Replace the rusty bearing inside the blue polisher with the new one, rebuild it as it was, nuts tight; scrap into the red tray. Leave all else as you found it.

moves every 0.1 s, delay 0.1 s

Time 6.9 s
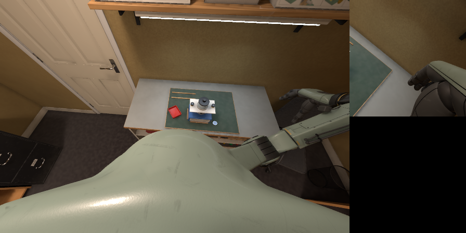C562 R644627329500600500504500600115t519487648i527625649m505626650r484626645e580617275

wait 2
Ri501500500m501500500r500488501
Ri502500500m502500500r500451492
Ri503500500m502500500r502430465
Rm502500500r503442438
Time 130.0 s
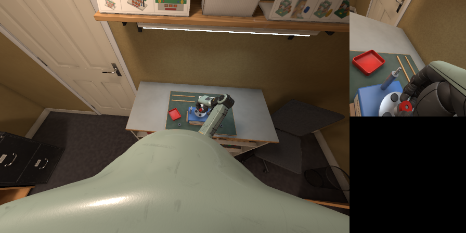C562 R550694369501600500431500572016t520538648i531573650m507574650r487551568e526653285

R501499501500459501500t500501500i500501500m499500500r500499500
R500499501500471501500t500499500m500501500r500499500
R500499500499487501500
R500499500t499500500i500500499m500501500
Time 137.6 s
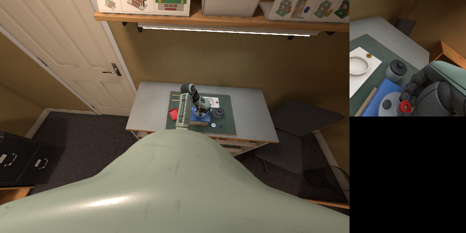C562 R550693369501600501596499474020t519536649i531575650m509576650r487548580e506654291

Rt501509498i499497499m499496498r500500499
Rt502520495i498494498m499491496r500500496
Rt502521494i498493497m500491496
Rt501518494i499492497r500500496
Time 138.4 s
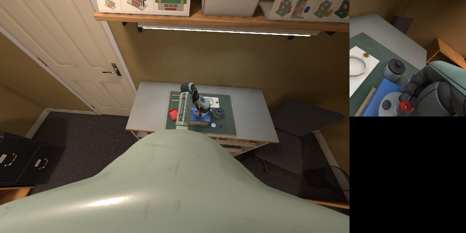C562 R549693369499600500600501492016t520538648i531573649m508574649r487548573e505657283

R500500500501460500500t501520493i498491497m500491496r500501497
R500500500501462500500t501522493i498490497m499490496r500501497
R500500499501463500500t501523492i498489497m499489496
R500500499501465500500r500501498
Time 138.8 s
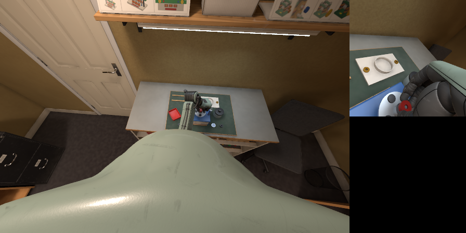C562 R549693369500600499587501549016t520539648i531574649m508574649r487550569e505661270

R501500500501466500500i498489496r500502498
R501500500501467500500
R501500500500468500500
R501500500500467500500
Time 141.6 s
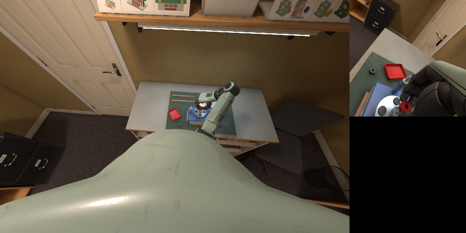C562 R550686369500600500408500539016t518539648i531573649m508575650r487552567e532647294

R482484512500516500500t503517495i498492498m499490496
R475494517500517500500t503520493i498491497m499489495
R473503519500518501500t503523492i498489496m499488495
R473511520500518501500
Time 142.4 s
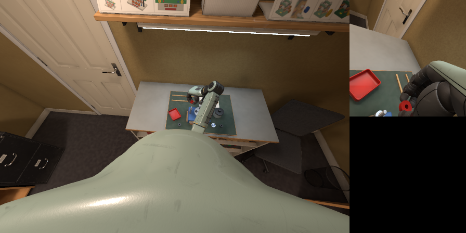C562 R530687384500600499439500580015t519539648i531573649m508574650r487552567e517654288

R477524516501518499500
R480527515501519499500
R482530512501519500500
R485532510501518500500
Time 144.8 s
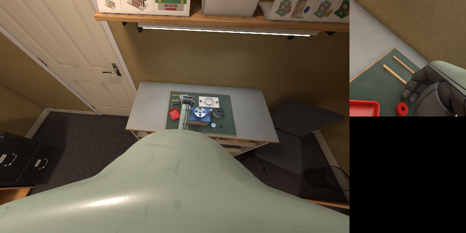C562 R515715395500600500504500600043t519525648i531587649m508588650r487549579e504659280

R505449497500501500500t500488500i500511500m500511500
R508448495500501500500t500488501i500511501m500511500
R513449491t500489500i500511500m500510500
R518452487500501500500t500489500i500510500m500511500
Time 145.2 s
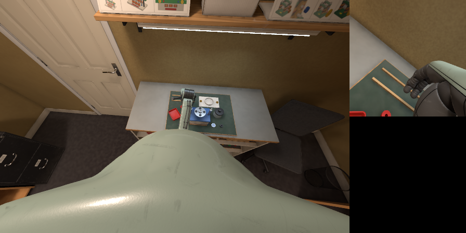C562 R517693393500600501506499600072t519510649i531602650m508602650r487549580e505658281

R525459482t500489500i500510500m500511500
R532467477t500490500i500509500m500509500
R538478473499501500500
R541490471
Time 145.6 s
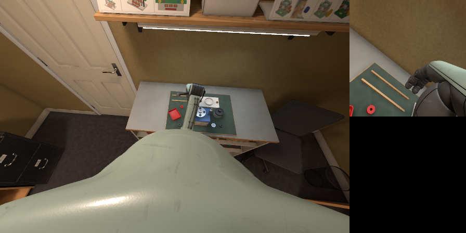C562 R529676384500600502507498600098t519497649i531615650m508615650r487549580e510658279

R541503470499501500500m500501500
R537513473
R528523480
R518530487500501500500
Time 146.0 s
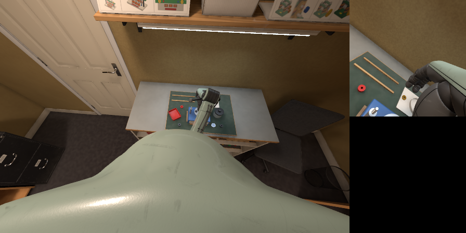C562 R546679372500600501508499600101t519496649i531616650m508616650r487549580e512660272

R509528493
R503520497
R501510500
R500503500
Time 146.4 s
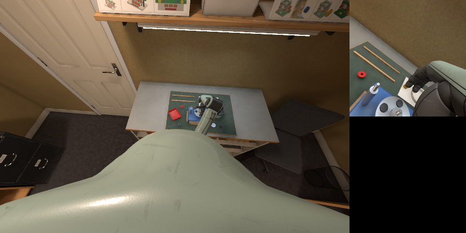C562 R549689369499600501509499600101t519496649i531616650m508616650r487549580e511661268

hold
hold
R500508500
R500518500
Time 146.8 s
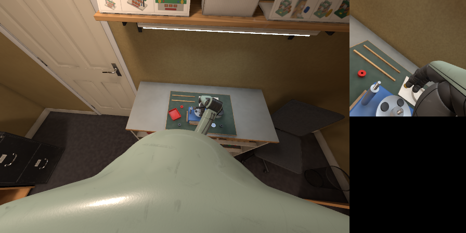C562 R549691369500600501509499600101t519496649i531616650m508616650r487549580e511661268

R500524500
R500524500500501499500t500502500i500498500m500499500
R500520500t500505500i500495500m500495500
R500514499t500508500i500492500m500492500
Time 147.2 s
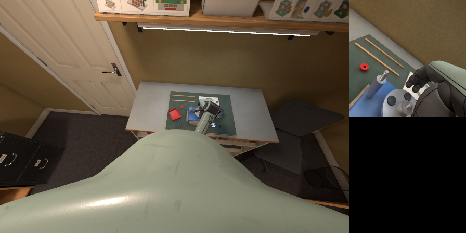C562 R550701369500600501510499600097t519498649i531613650m508614650r487549580e510662266

R500507499t500510500i500490500m500490500
R500502500t500511500i500489500m500489500
Rt500501500i500499500m500500499
Rt501512501i499496501m500497500r500500498
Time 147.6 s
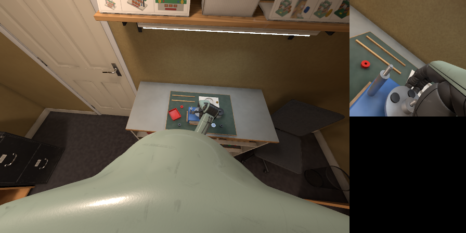C562 R550703369500600501510499600084t519503648i531606650m508607650r487549580e509662265

Rt501523500i499491500m500492499r500500496
Rt501531499i499486500m500487499
R500499500t501529498m500486498r500500497
R500492500t502529498i499485500m500485498r500500497
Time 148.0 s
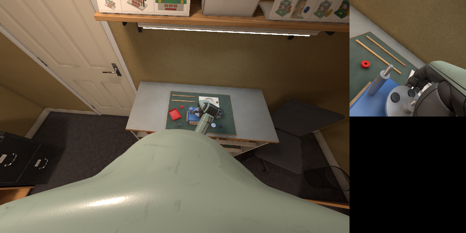C562 R550702369500600501510499600082t519506649i531606650m508607650r487549575e509662265

R500484500r500500497
R500478501r500501497
R500474500r500501497
R500473500
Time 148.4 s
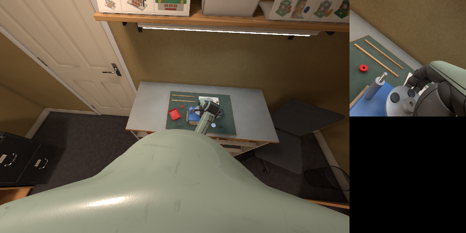C562 R549694369501600501510499600081t520506649i532606650m508607650r487550571e510662267

R500473501r500501497
R503472504
R506473508
R512484516i498485499r500501498
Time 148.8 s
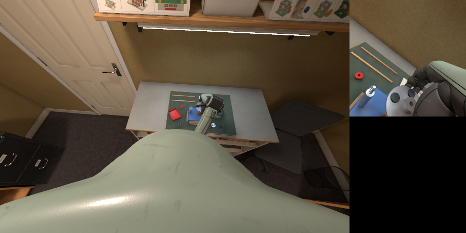C562 R551682371501600501510499600081t520506649i532606650m508607650r487551569e513660272

R518497525
R523511531
R526521535
R526527535
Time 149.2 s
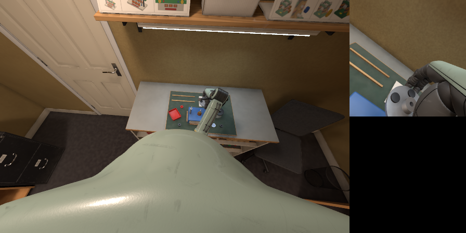C562 R560686384500600500509500600081t519506649i532606650m508607650r487551567e520655283

R525528534
R524527531
R522525529
R519525526
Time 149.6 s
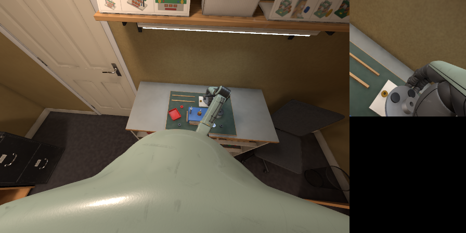C562 R571698398500600500509500600081t519506649i532606650m508607650r487551567e528648294

R516524522
R514524519
R511524516
R509524511
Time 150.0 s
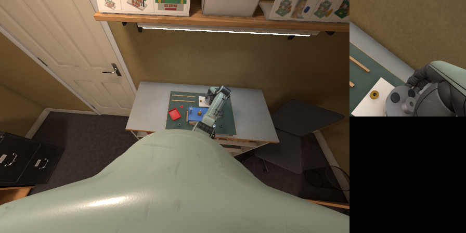C562 R577709407500600500509500600081t519506649i532606650m508607650r487551567e534639304

R507524508
R504521505
R501517502t502526498i498487500m500487499
R500511500t501512500i499494500m500494500
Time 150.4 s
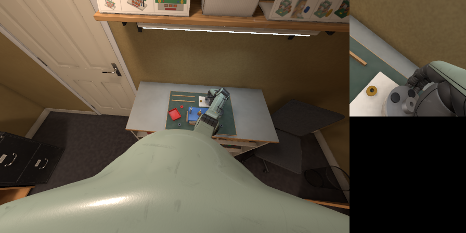C562 R579719409500600500510500600081t520506649i531606650m508607650r487551567e538633309

Rt500499500i501500500m500501500
R500500499i500501500
Rm500501500
Rt500500501i499501500m500501500
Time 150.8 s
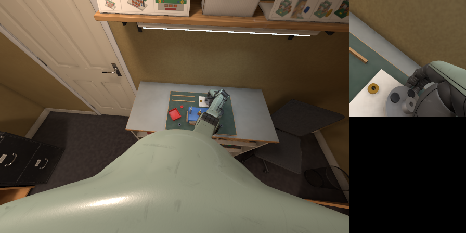C562 R579719409501600501510499600086t519503649i532608650m508609650r487551567e538632310

Rt500499500i500502500m500502500
Rt500495500i500507500m500506500r500499502
Rt500493500i500508500m500506500r500498506
Rt500495500i499505500r500498509
Rt500499500r500498508
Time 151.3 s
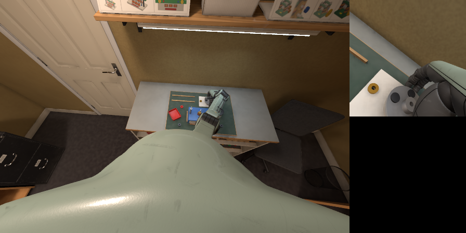C562 R579719409501600501510499600100t519496649i531616650m508615650r487549573e538632310

R500497500r500499506
R500491500t500498499i500499500r500500504
R500482500t500501499i500495500m500496500
R500474500t500505500i500492500m500493500r500500501
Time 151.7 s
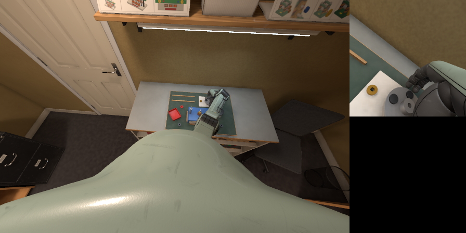C562 R579715409501600501510499600098t519496649i531614650m508614650r487549579e537634308

R497470497t500509500i500490500m500490500
R494471492t500510500i500490500m500490500
R491472488t500511500i500490500m500489500
R487474483t500511500i500489500m500489500
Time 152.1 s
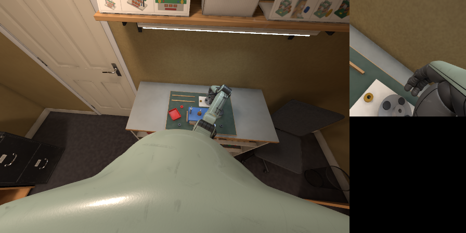C562 R577702406501600501510499600074t519508649i531601650m508601650r487548580e533641302

R483477478t500511500i500489500m500489500
R481479474t500510500i500489500m500489500
R478480470499499501500t500510500i500489500m500489500
R475482467t500510500i500490500m500489500
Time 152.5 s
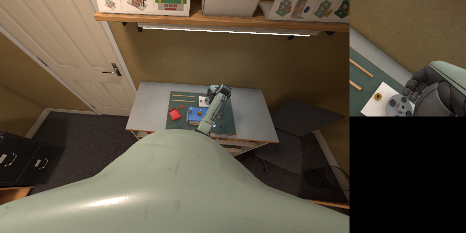C562 R569692395501600502510498600046t519521649i531586650m508587650r487548580e526650291

R474483465t500510500i500496500m500495500
R473484464t500501500
R472486463t501507498i500495499m500495498r500500498
R474492465498500501500t500501500i500498500m500498500r500499500
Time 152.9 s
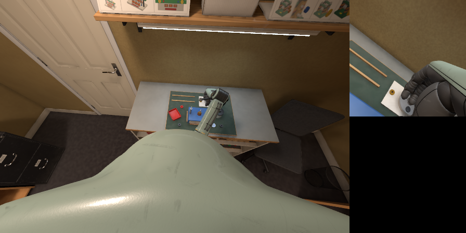C562 R557685379501600502509498600033t520529648i531581650m508580650r487548579e518658278

R479501471i500501500m500500501r500500501
R484509479t500508498i499497499m500496499r500500499
R491514488t499500500i500501500m500501500r500501500
R496513495t500500501m500500499
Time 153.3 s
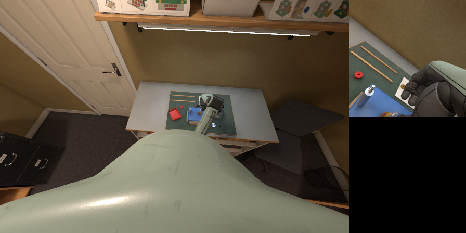C562 R550688369500600500510500600024t520535647i530578649m508577649r487548579e512661269

R499507499t501507499i500498500m500497499r500500499
Rt502519495i499492498m500491497r500500496
Rt500499500i500500501m500502501r500500501
hold
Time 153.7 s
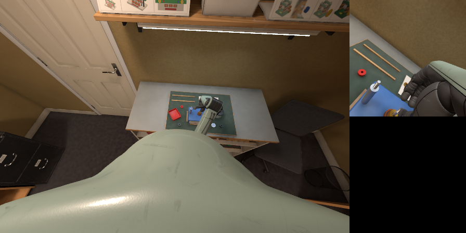C562 R550689369500600500509500600011t521544646i530575649m508573648r487549577e511661268

R500502500
R500508500
R500515500
R500519500
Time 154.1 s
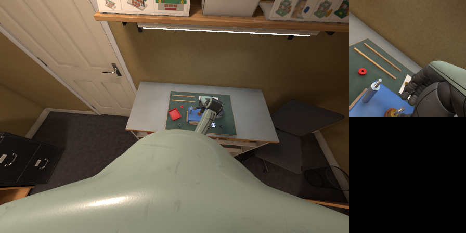C562 R550693369500600500509500600027t520533648i530579650m508579650r487549580e511662268

R500521500
R500520500
R500518500t500502500i500496499m500497500
R500513500t500504500i500494499m500495500
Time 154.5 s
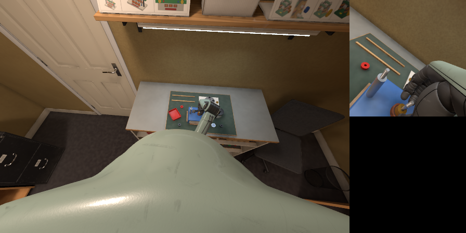C562 R550702369500600500509500600026t520534648i530578650m508579650r487549580e510662266

R500509500i500494500m500495500
Rt500503500i500496500m500495500
Rt500503500i500496500m500495500
hold
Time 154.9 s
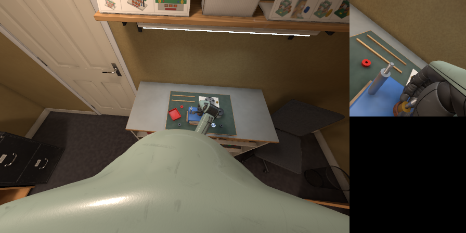C562 R550704369500600500509500600016t520537648i531572650m508573650r487549580e510662265

Ri500498499m500499499
Rt501508498i499496499m500497498r500500497
Rt501514496i499494498m500494497r500500496
R500498499
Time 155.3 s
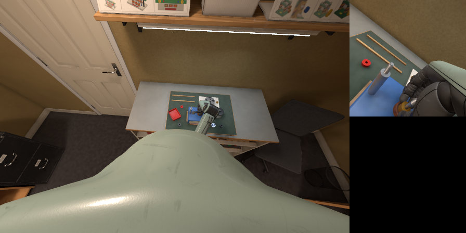C562 R550704369500600500509500600014t520539648i531572650m508572650r487549577e510662265

R500491499t501514496i499492497m499492497r500500497
R500484500r500500497
R500479500r500500497
R500477500r500501497
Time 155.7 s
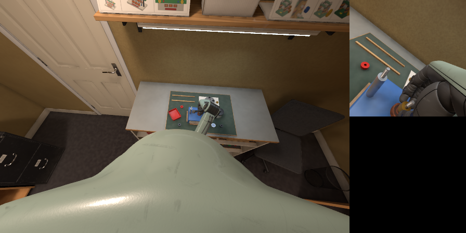C562 R550698369500600500509500600012t519540648i531571649m507570649r487549573e510662266

R500476500i498493498m500494498r500501497
R500476500
R500475500t503513496r500501497
R501473500
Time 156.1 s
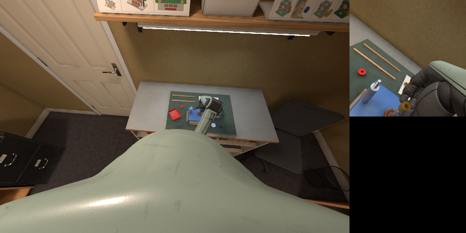C562 R550687369500600500509500600012t519540648i531571650m507571650r487550570e512661269

R503466499
R508462497r500501498
R516468494
R526480491
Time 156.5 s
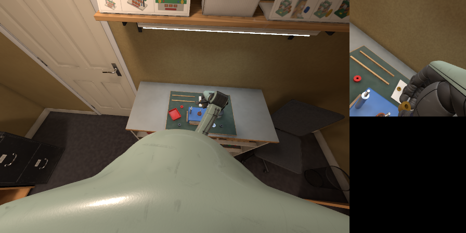C562 R554673367500600500509500600011t519540648i531571650m507571650r487551567e516659274

R535496487
R541511485
R544522483
R544526483
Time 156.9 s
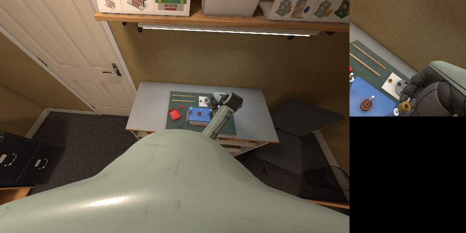C562 R571676361499600500509500600011t519540648i531571650m507571650r487552567e522658273

R543528484
R543528484500500499500
R543528484
R542529484
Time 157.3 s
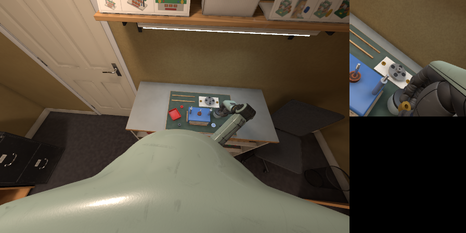C562 R590688354499600500509500600011t519540648i531571650m507571650r487552567e529657271

R540531484
R537535485
R531540488
R524543491
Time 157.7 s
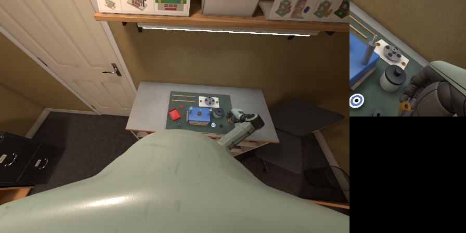C562 R606704347499600500509500600011t519540648i531571650m507571650r487552567e537654271

R516542495
R508537497
R502526499
R500514500t502508498i499495498m500496498
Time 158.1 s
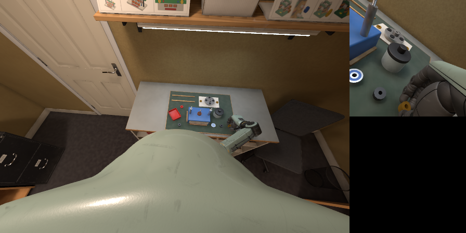C562 R611720345499600500509500600011t519540648i531571650m507571650r487552567e540652271

R499506501t500501500i500499500m500499500
R499502501t500499500i500501500m500501500
hold
Rt500500499i500501500m500501500
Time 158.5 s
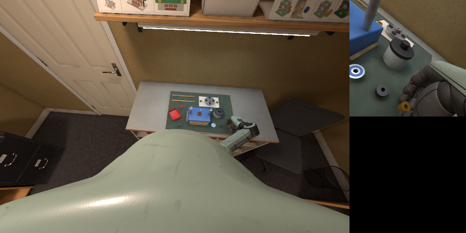C562 R611722346500600500509500600015t519538648i531573650m507572650r487552567e540652271

Rt500499500i500501500m500501500
Rt500496500i500504500m500505500
Rt500493501i500508500m500509500r500498505
Rm500507500r500497507
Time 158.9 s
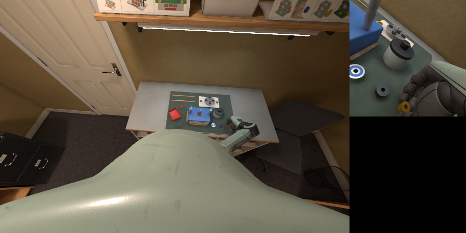C562 R611722346500600500509500600023t519534648i531577650m508577650r487551568e540652271

R500499500t500497500i500504500r500497508
R500493499m501501500r500499507
R500487499r500500505
R500485500
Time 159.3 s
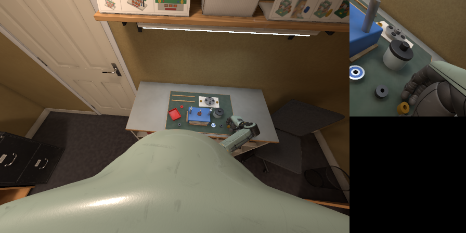C562 R611719346500600500509500600030t519532648i531581650m508581650r487548578e539653271

R499487500r500500502
R500492500
hold
hold
